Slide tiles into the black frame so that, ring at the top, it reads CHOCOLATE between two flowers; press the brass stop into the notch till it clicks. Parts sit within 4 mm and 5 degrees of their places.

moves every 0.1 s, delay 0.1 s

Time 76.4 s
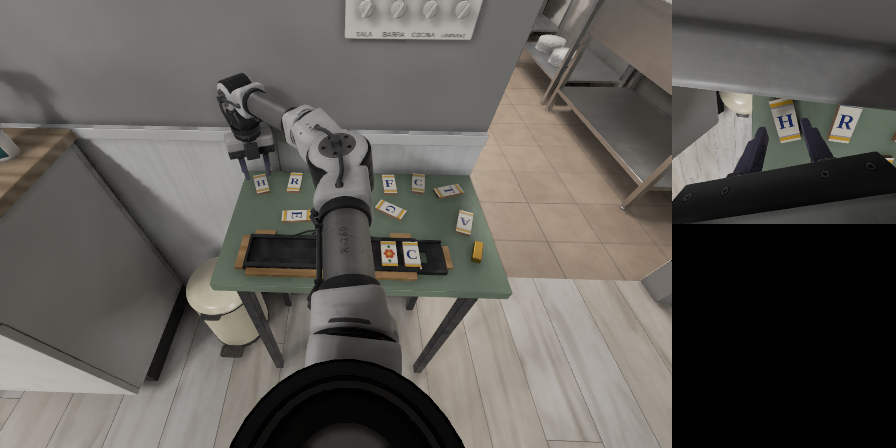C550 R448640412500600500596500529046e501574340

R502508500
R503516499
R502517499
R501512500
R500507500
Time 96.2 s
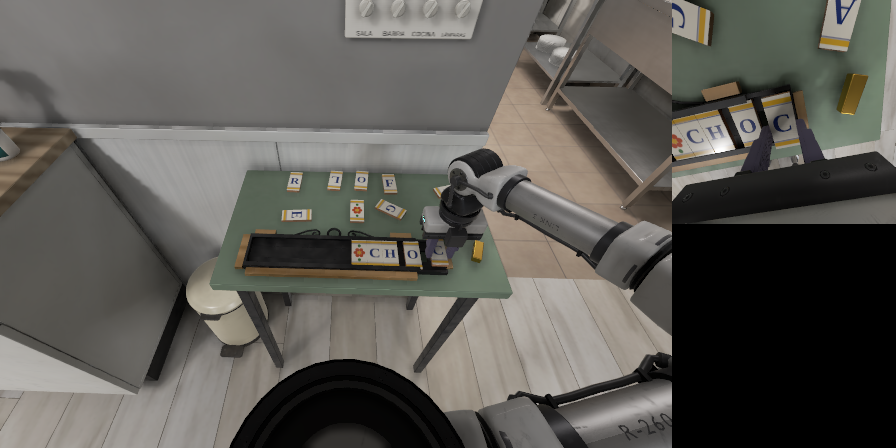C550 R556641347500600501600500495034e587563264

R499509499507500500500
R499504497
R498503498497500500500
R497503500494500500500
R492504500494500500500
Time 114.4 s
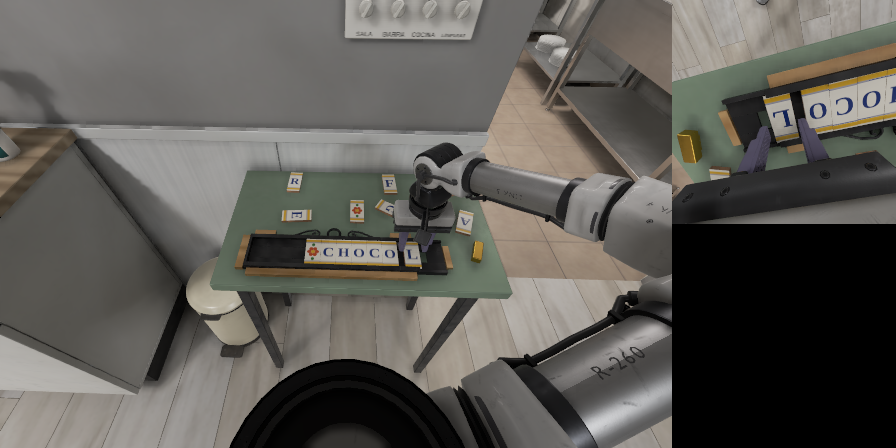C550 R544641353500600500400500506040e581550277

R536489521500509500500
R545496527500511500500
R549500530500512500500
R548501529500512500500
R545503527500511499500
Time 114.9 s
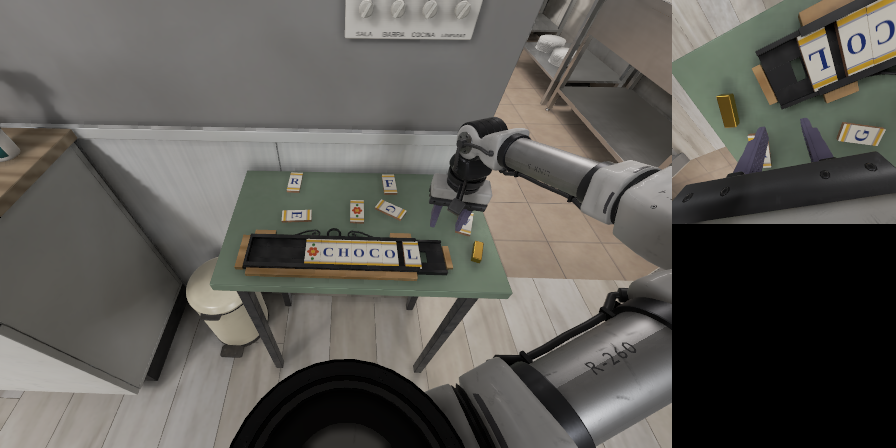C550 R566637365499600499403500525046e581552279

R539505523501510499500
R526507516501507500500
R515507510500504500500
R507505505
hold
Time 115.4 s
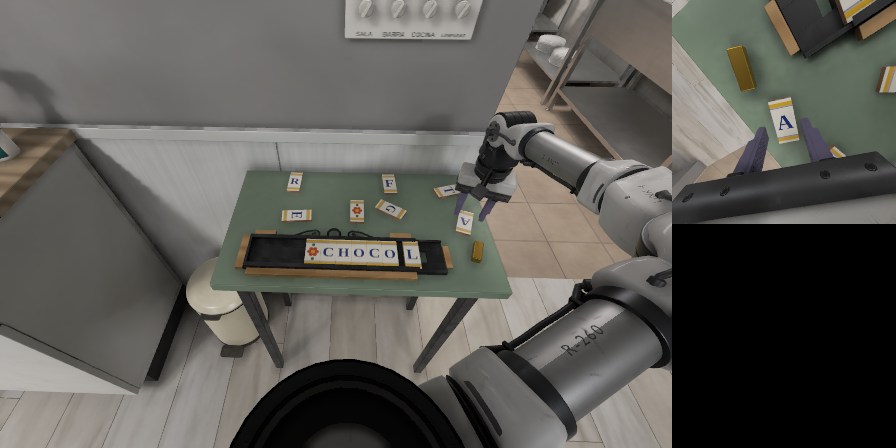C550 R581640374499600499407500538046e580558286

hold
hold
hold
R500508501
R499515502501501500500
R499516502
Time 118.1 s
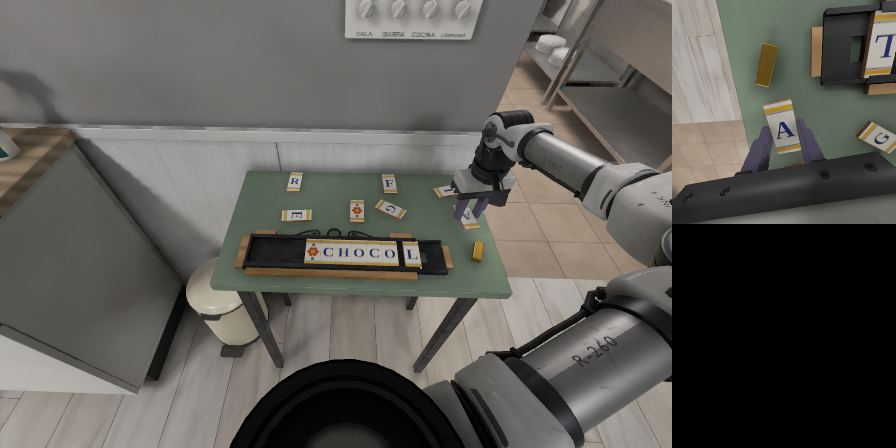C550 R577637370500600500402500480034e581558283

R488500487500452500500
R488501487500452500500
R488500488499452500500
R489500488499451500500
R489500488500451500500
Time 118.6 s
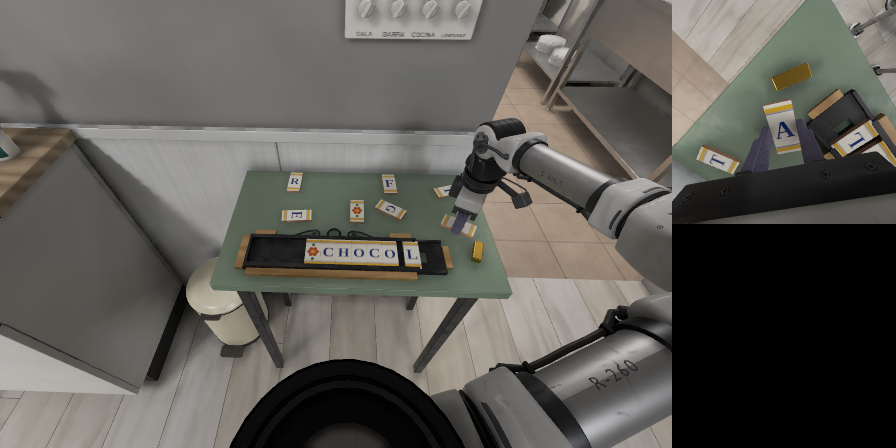C550 R571637363500600500455500411034e584559276

R489500487500452500500
R489500487500452500500
R488500487499451500500
R488500487499451500500
R488500488500452500500
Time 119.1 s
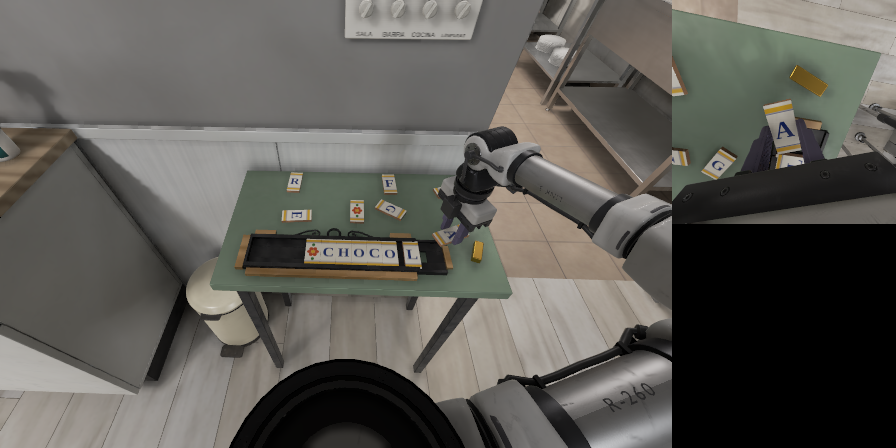C550 R564637357500600500543500410034e586561271

R489501488500452500500
R489502488499452500500
R490505489499456500500
R491507490500463500500
R494508493500474500500
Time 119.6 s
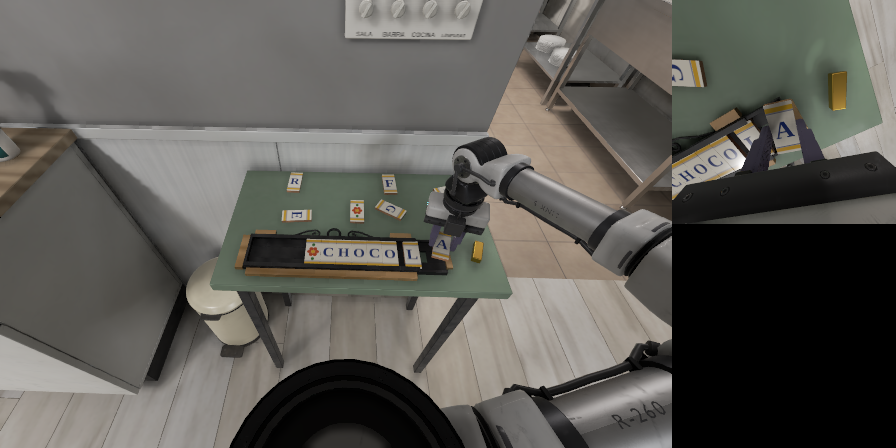C550 R558639350500600500596500474034e587563267

R496507496500485500500
R498505498500493500500
hold
hold
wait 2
R500504501504499500500
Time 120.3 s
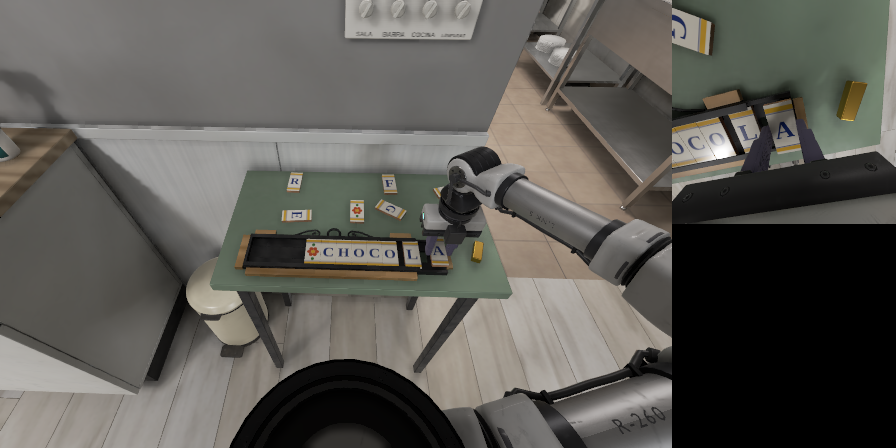C550 R557642349500600500600500494034e587564266

R499508501509499500500
R498507498
R498504497
R498503498498500500500
R497503499495500500500
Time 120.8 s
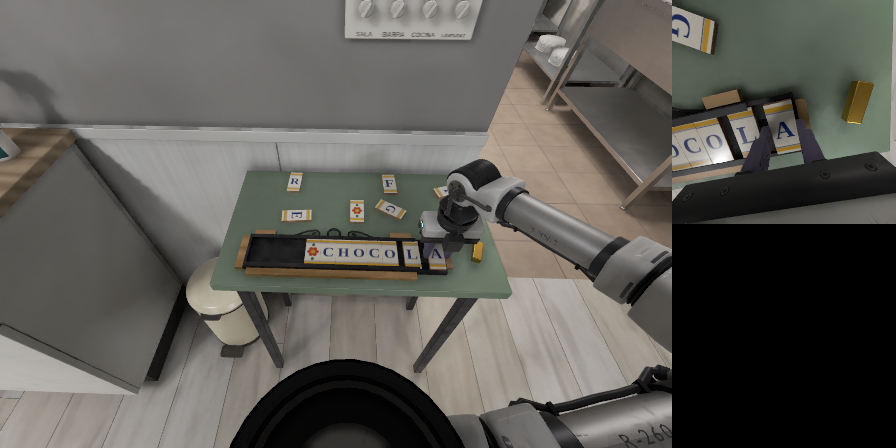C550 R556644349500600508600500495034e588566262

R493504500494500500500
R487504501495500500500
R479503501497500500500
R473502501499500500510
R475501501500500500506
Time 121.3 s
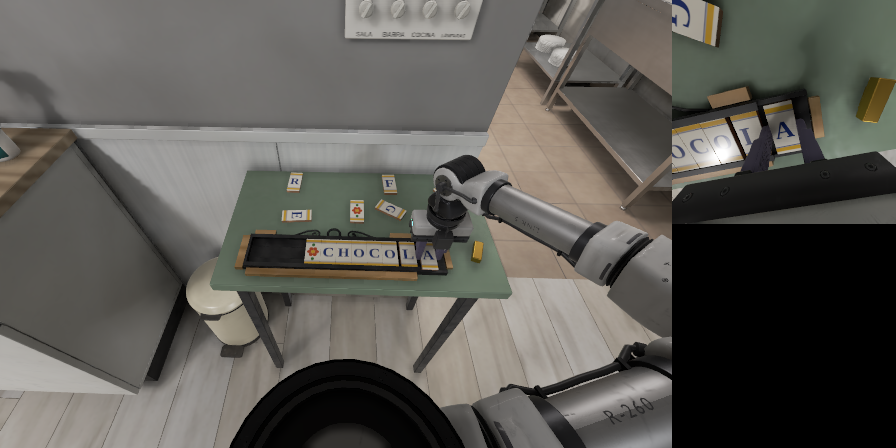C550 R551646349500600500600500495034e587566269

R482501501
R490500500
hold
hold
hold
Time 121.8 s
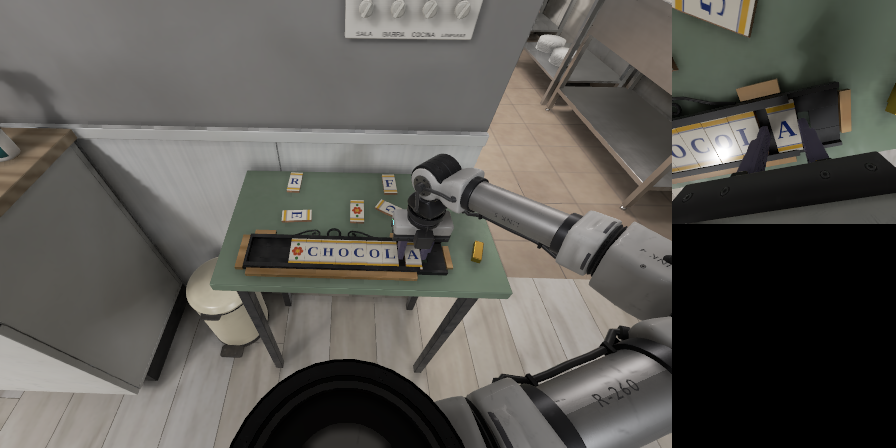C550 R543646349500600500600500495040e586566273

hold
hold
R500491500
R501482502500501500506
R507479511500507500500
R514482522500514500500
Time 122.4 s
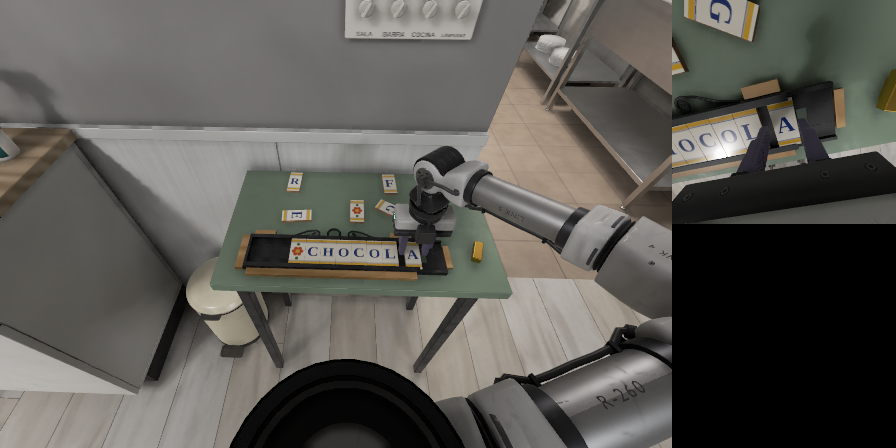C550 R543641350500600500600500493040e586564272

R521490533500522500500
R525497541500528500500
R528500545500530500500
R528500546501530500500
R528500546501531500500
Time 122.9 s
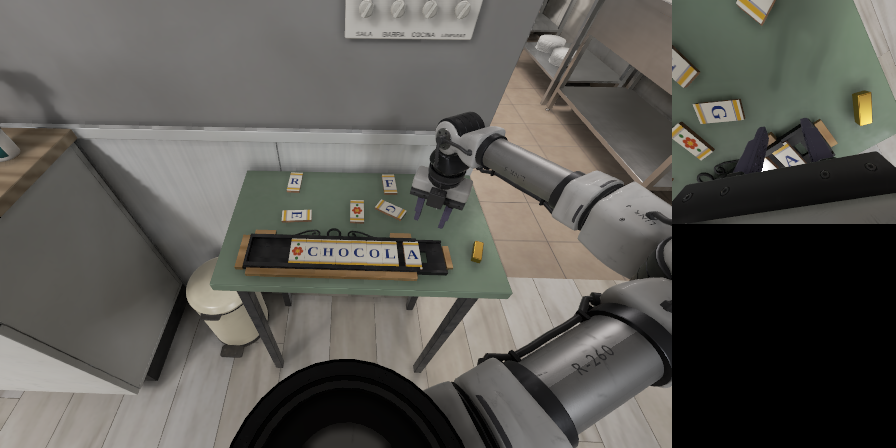C550 R556637370500600499586500449046e582563283

R529500546501531500500
R529500546500530500500
R528501546500530499500
R526503542501528499500
R522505536501524499500
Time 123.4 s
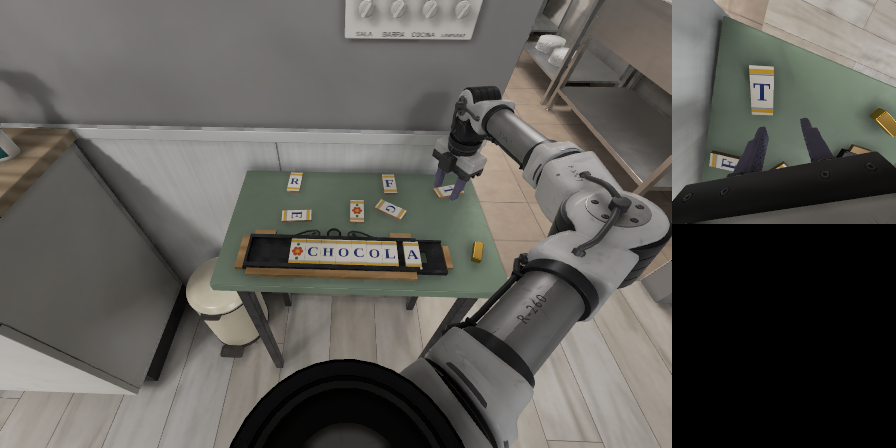C550 R572637393499600499545500411046e572568302

R516507525501517499500
R509508515501510499500
R505505507
hold
hold
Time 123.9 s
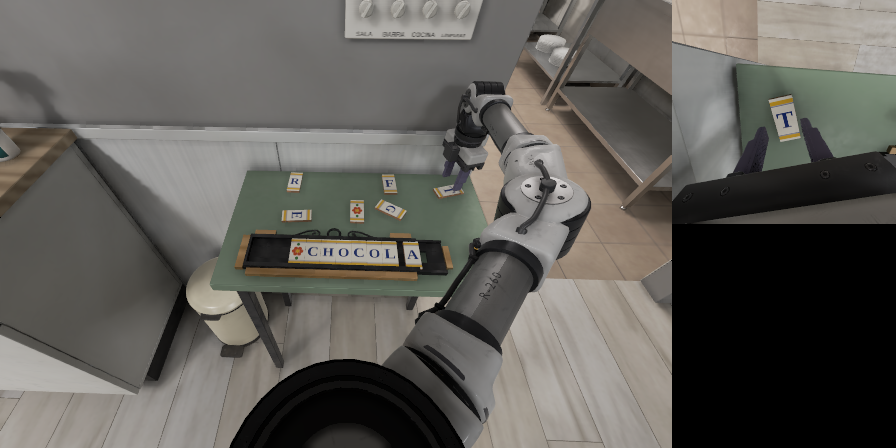C550 R578640403500600500525500403046e562572314

hold
hold
R499508499
R499515498
R500516498
R500511499
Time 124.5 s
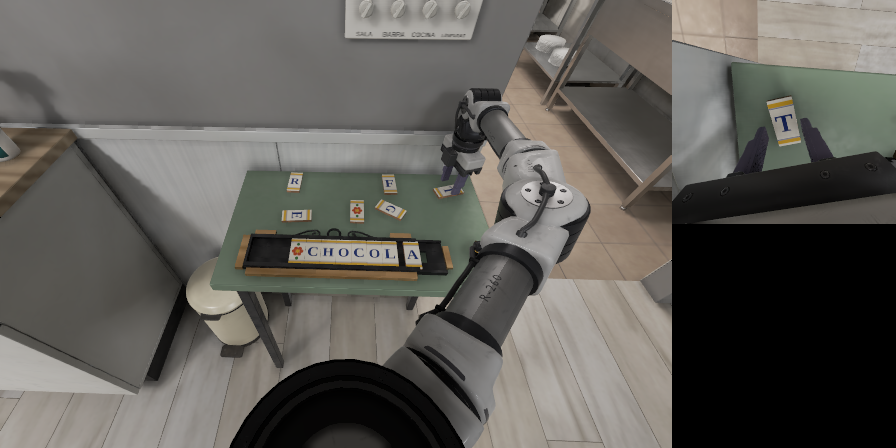C550 R578645402500600500525500403046e563575314

R500507500
R500505500
R500503500
R500502500
R500501500500500500477
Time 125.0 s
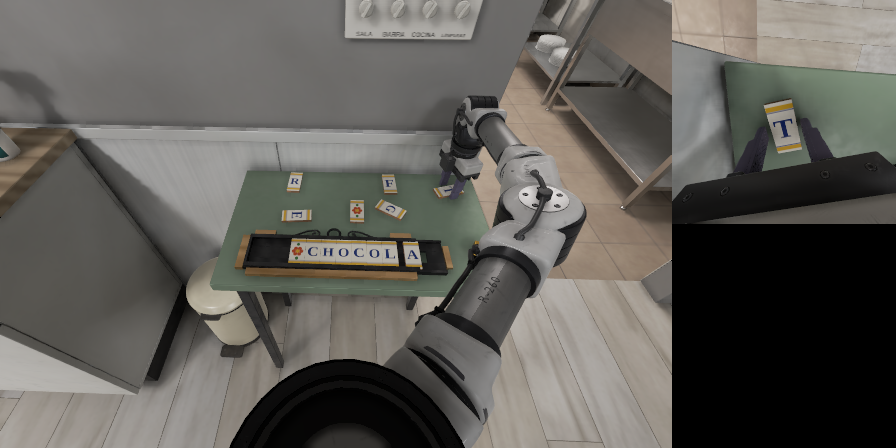C550 R578647402500600500525500403046e563576314

hold
hold
hold
hold
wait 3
R500489500
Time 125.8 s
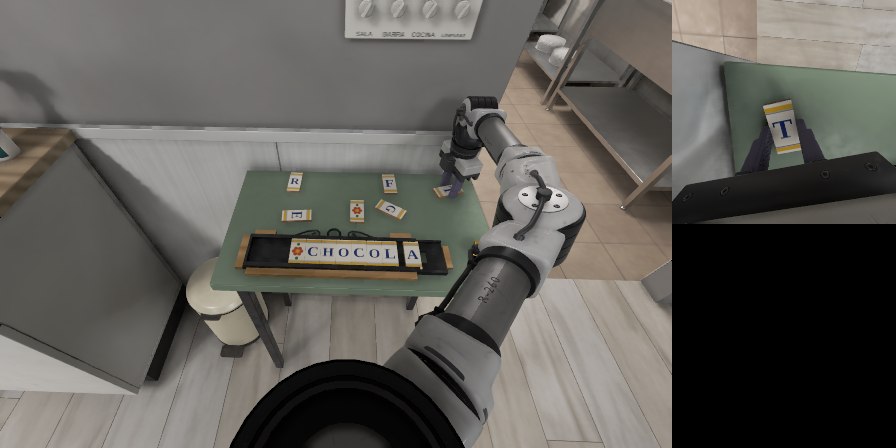C550 R578647402500600500525500403034e563576314

R499479498500499500500
R496475488500492500500
R491479474500483500500
R485488459500473500500
R481496448499466500500
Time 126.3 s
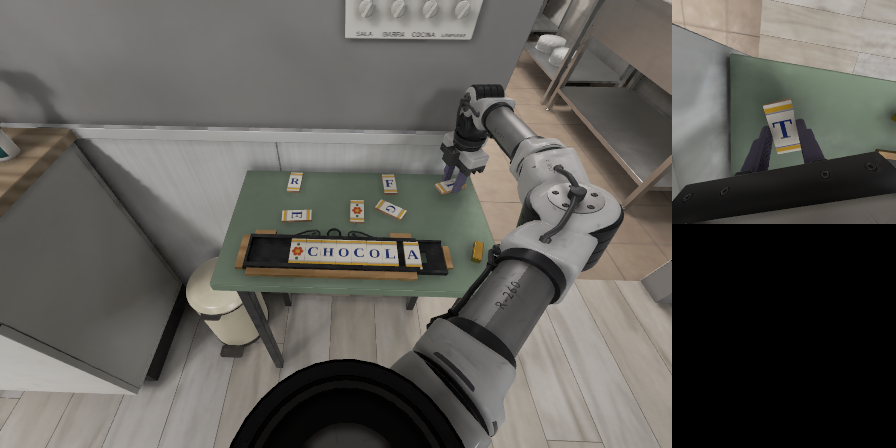C550 R576638397500600501537501407034e569570307

R479500444499463501500
R479500444499462501500
R479502444499462500500
R479503445499463500500
R481505449498466501500
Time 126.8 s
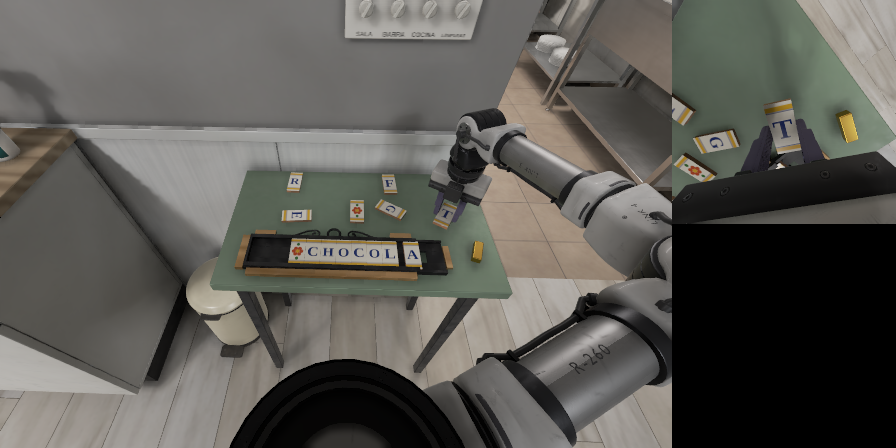C550 R564637369501600501587500450034e583564281

R484507456498470501500
R488509469499479500500
R493508482500488500500
R497505493
R499502498500498501500
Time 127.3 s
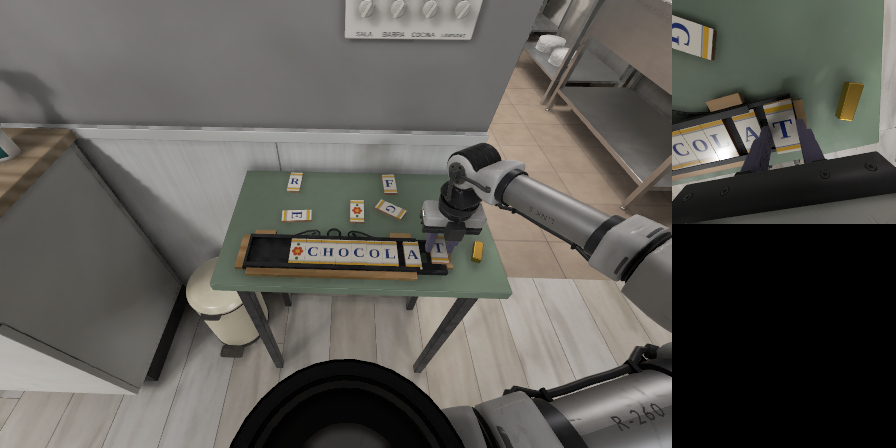C550 R557641349500600500600500494034e587564266

hold
R500500500500500500500
hold
hold
R500505501504500499500
R500509501509500499500
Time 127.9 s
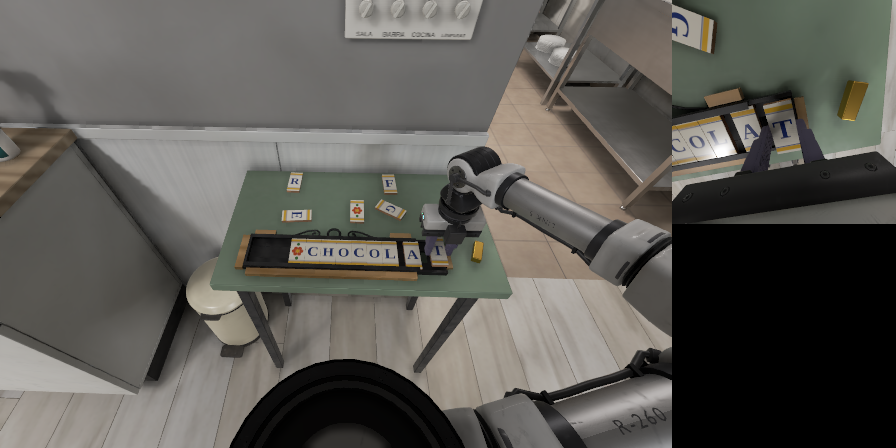C550 R556641349500600500600500495034e587564265

R499508499507500500500
R499504497
R498503498497500500500
R497503499494500500500
R493504500494500500500
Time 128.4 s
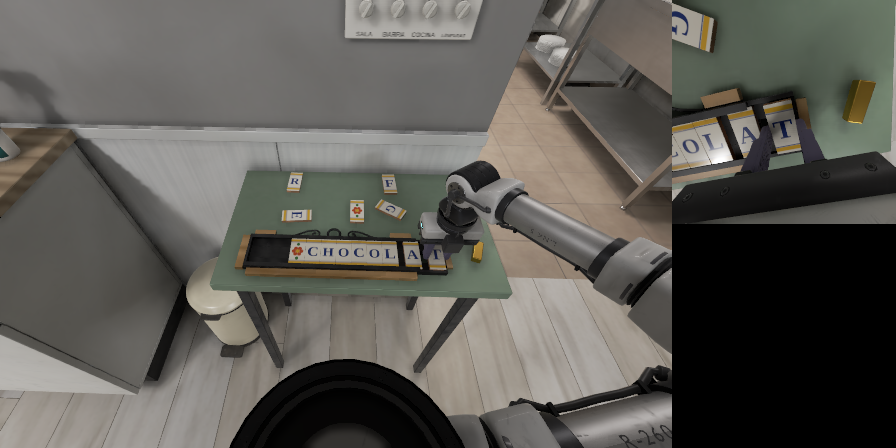C550 R556645348501600507600500495034e588566262

R488504501495500500500
R479503501
R472502501499500500510
R475501501500500500506
R482501500
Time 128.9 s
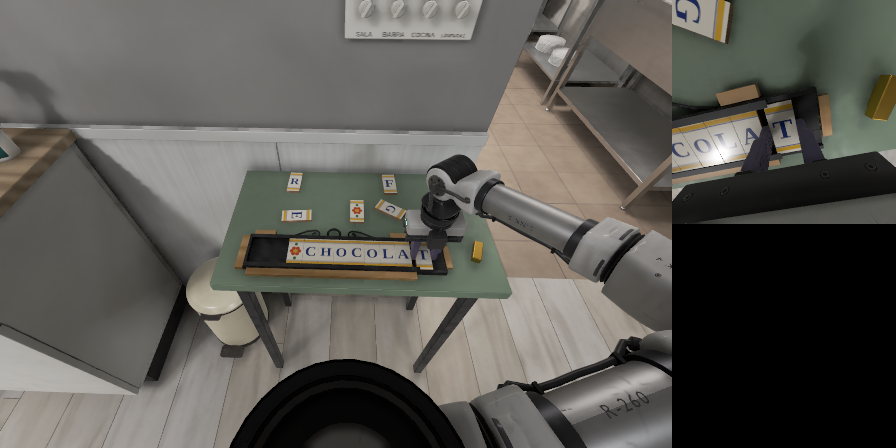C550 R548646349500600500600500495034e587566270

R490501500
hold
hold
hold
hold
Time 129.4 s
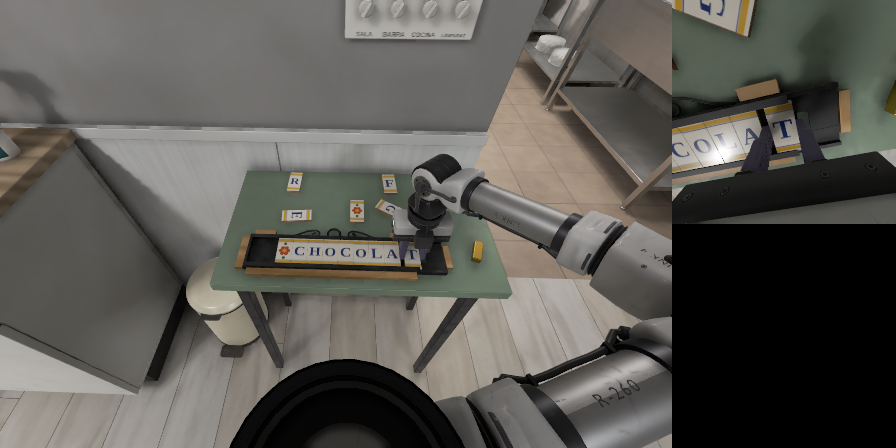C550 R543646349501600500600499495039e586566273

hold
hold
R500491500
R498481501500501500503
R487477506500508500500
R473480512500517500500
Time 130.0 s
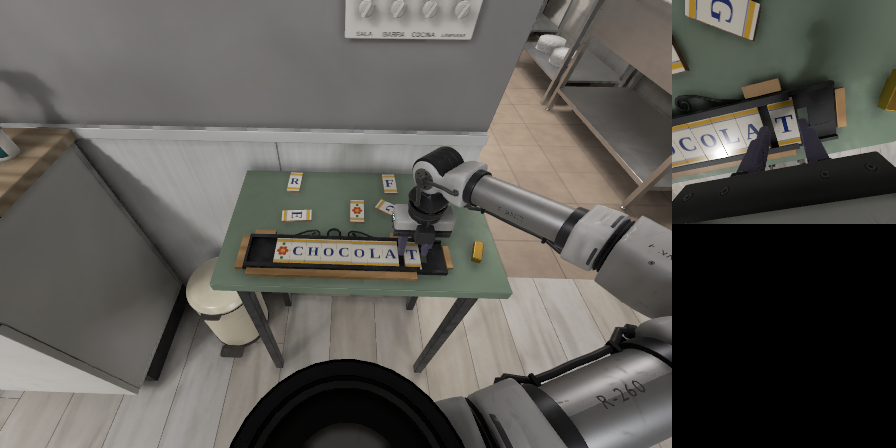C550 R541639350500600500600500490040e585562274

R459488519500526500500e487497535
R449496524500533500500e480500547
R444500526500536501500
R444500526500536500500
R444500525500536500500
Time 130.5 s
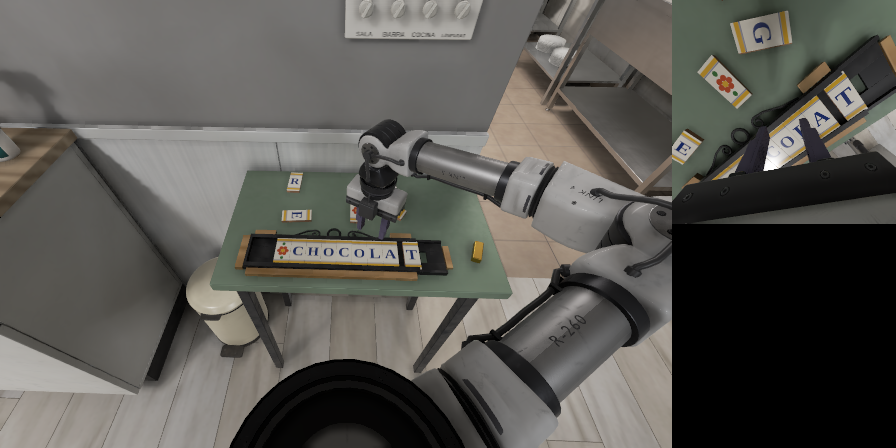C550 R517636362500600499581500442043e577561292

R444500526501536500500
R444500526501536501500
R444500525501536501500
R449502523501533500500
R456505520501528500500
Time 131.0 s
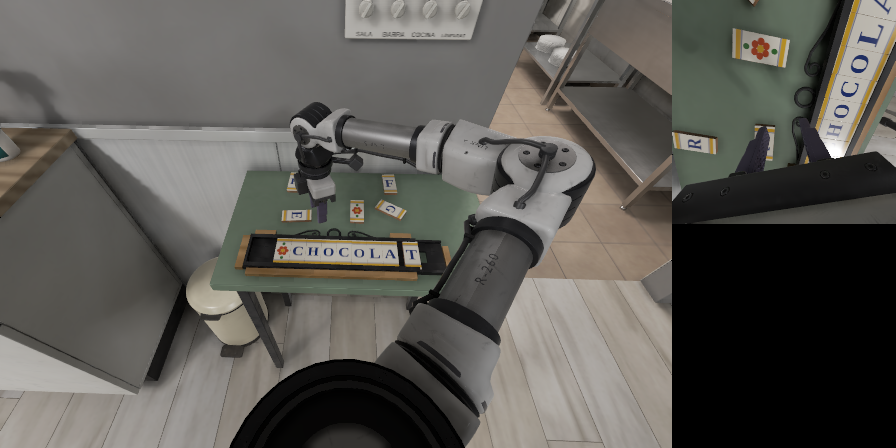C550 R487637376500600500528500404043e557561317

R470507514500520501500
R483507508500511501500
R493504504501505500500
hold
hold
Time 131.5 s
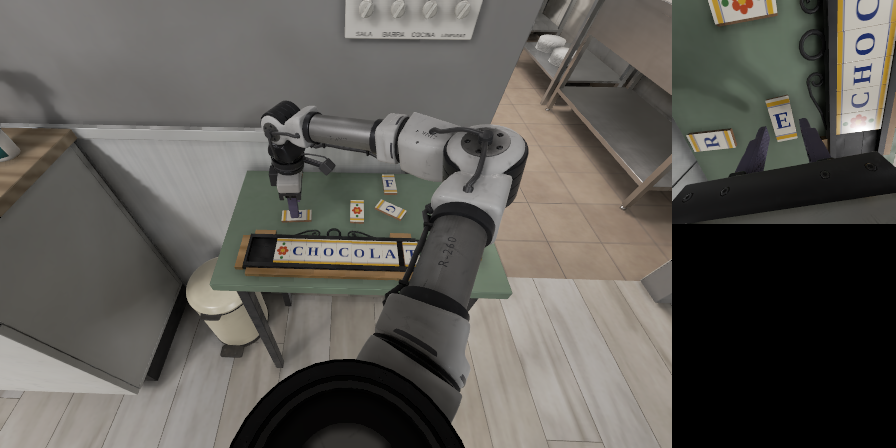C550 R475639381500600500502500400043e545563326

hold
hold
R500500501500500500503
R499501502
R499509502
R500517501500499500500
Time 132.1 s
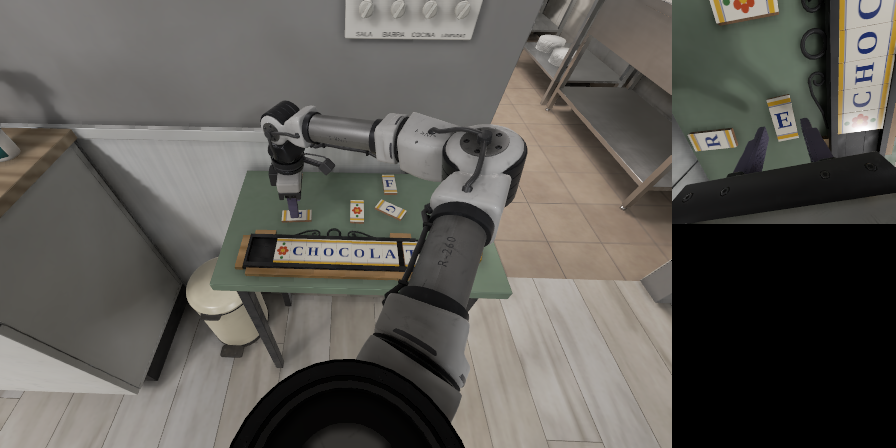C550 R475640382500600500502500400046e545563326

R500516500
R500511500
R500507500
R500506500
hold
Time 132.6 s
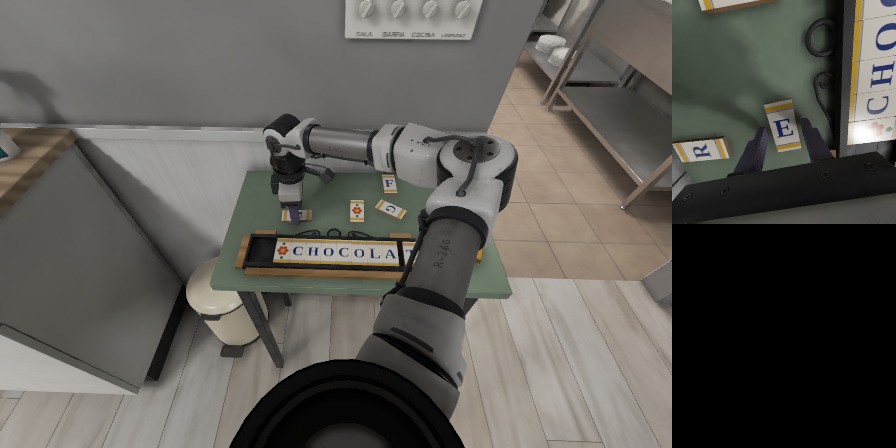C550 R475647382500600500503500400046e544567327

hold
R500500500500500500477
hold
hold
hold
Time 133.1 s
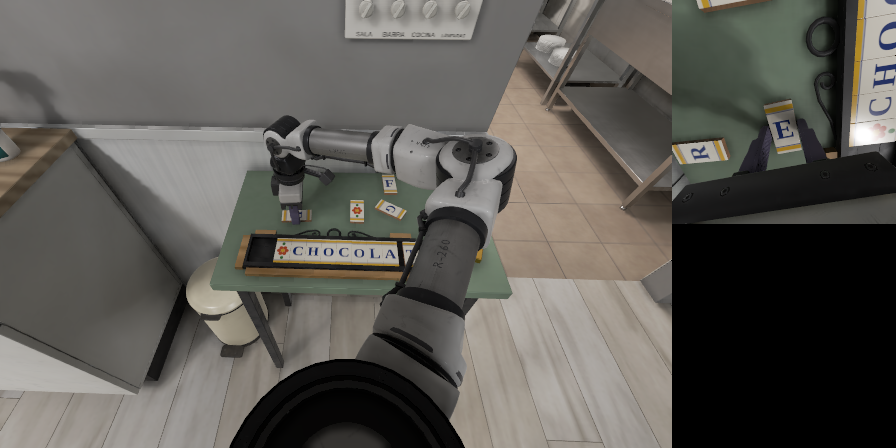C550 R475647382500600500503500400034e544567327

hold
hold
R500490500
R502479499500499500500
R514476495500493500500
R528480490500486500500
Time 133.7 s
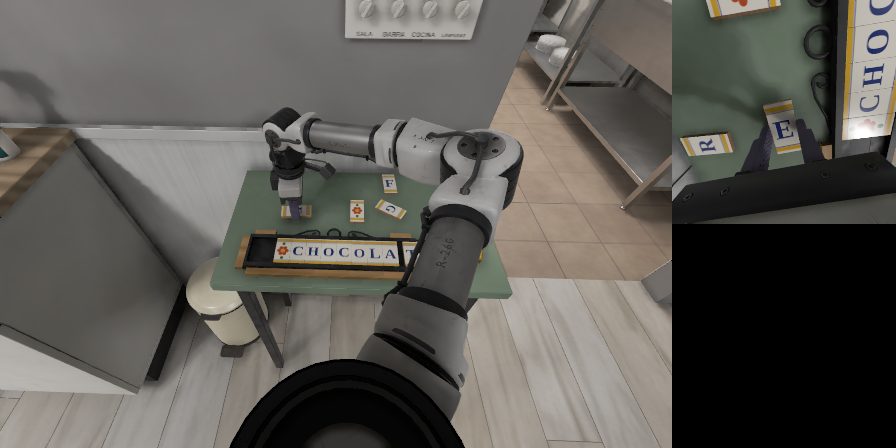C550 R476642382500600500505500400034e545565327

R542488484500478500500
R552496479499473500500
R557499477499470500500
R558500477499470500500
R557500477500470499500
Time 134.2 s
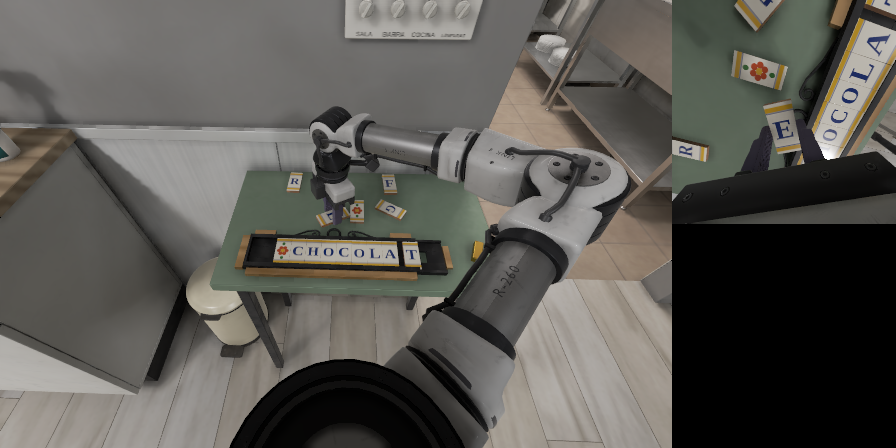C550 R502637371499600500549500413034e563561311

R557501478500470499500
R557500478499469499500
R558500478499469500500
R557501477499469500500
R556502478500470499500
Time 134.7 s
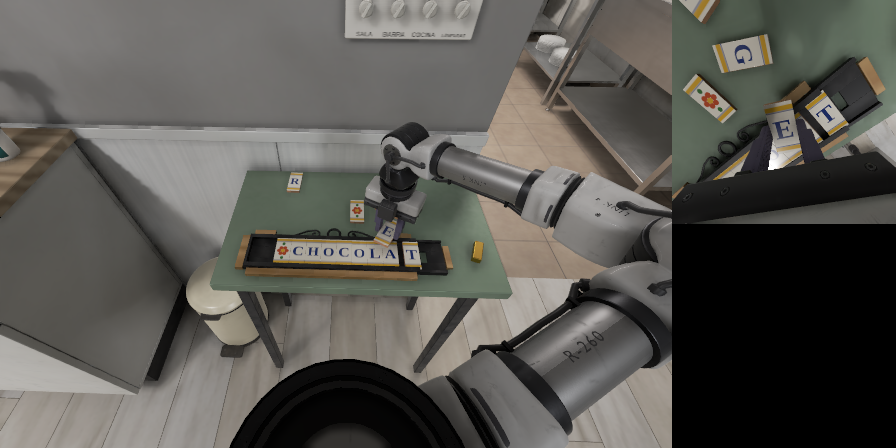C550 R533637358499600500588501453034e580561287

R552505480500473499500
R545507482499476500500
R531508488499483500500
R518507493500490500500
R508505497
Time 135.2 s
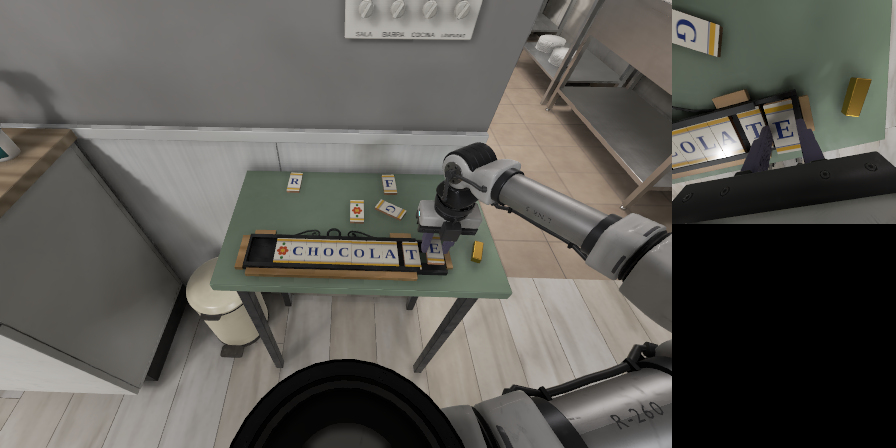C550 R555640349499600500600500493034e587564267

R502502499500499499500
hold
hold
hold
R500505502505500500500
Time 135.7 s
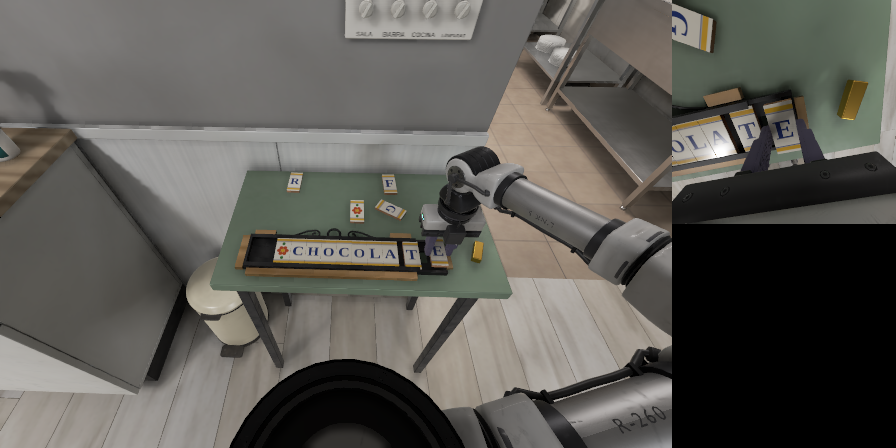C550 R556641348500600500600500495034e587564266

R500509502509500500500
R500508499507500500500
R499504498
R497503498497500500500
R496504499494500500500
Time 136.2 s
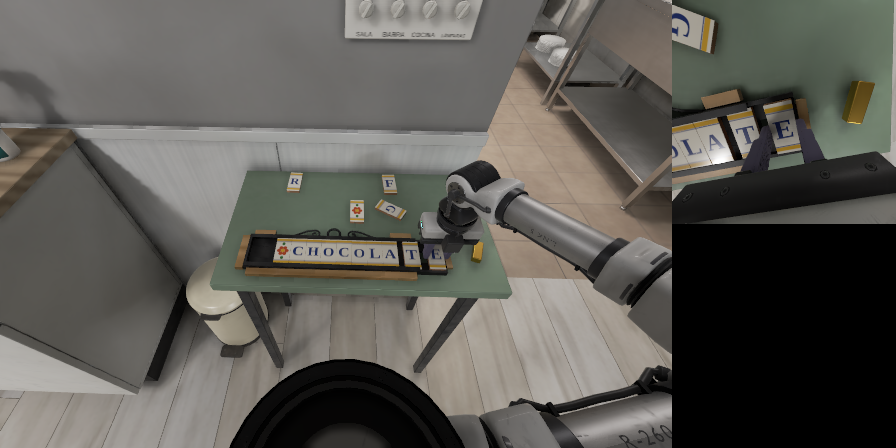C550 R556645348501600507600500495034e588566262

R493504501494500500500
R488504501495500500500
R480503501
R473503501500500501510
R475502501500500501506
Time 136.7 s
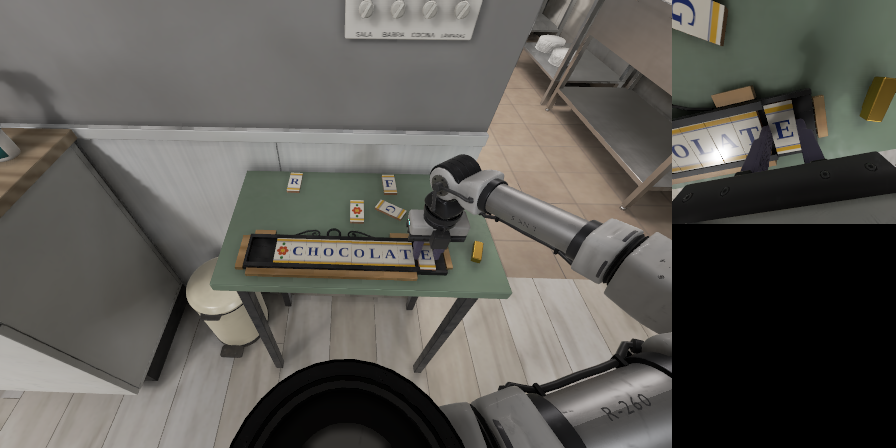C550 R548646349500600500600500495034e587566270

R481502500
R489501500
hold
R499501500
hold
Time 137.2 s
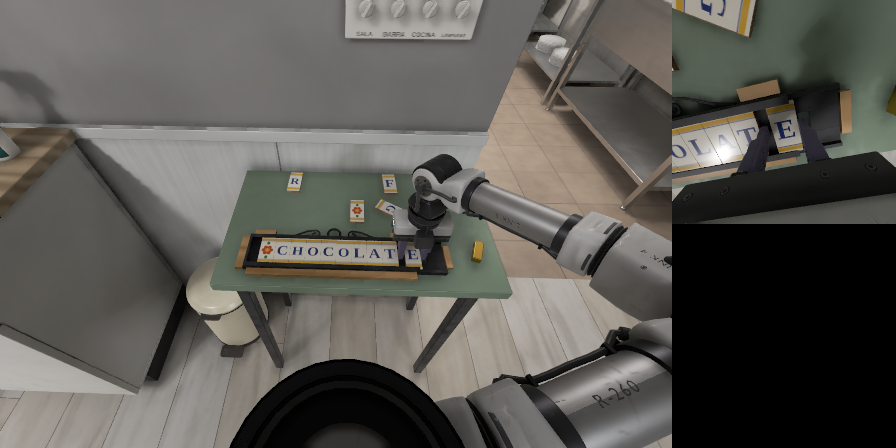C550 R543646349500600500600500495040e586566273

hold
hold
R500490500
R498481502500500500506
R491478510
R483481521
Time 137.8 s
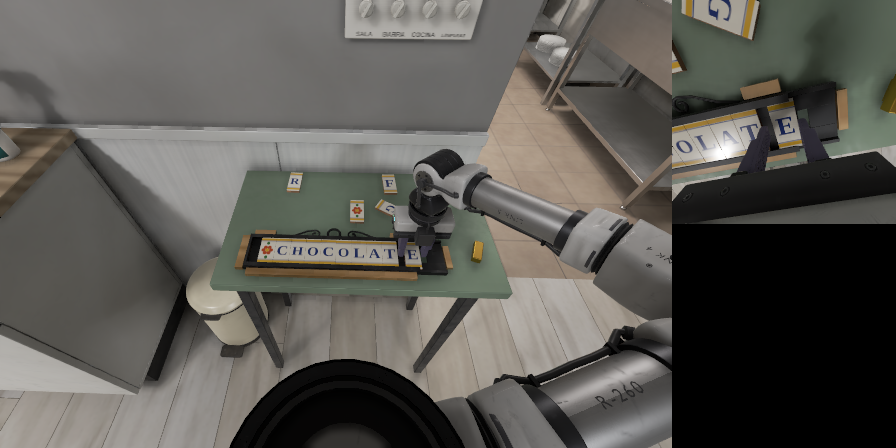C550 R542642350500600500600500495040e586564272

R473489534
R465496542
R462499545
R462500545
R465503542
